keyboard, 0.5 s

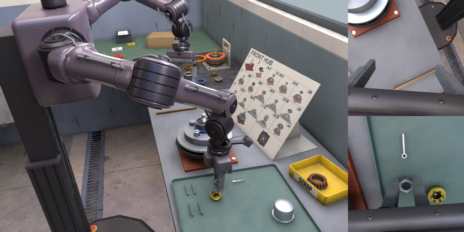R 96 687 751, 0 100 0, 17 0 -98, 23. L -14 516 1176, -12 94 -33, -94 0 35, 110. Base. Camera 705, -4 50 86, 100 7 0

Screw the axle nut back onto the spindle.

R> r44 q20 x8
